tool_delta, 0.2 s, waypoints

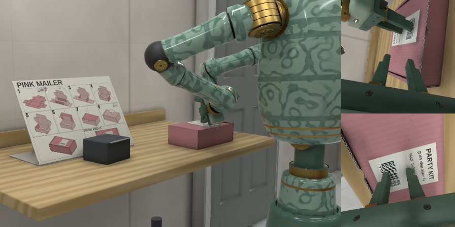R 150 296 1759, -4 100 4, -72 -6 69, 30. L 130 259 1651, -25 41 88, 28 90 -35, 30. Base. Camera 386, 0 15 99, 100 -1 0

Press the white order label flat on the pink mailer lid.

R500498506499499500500 L487497493498506501500 B500500500
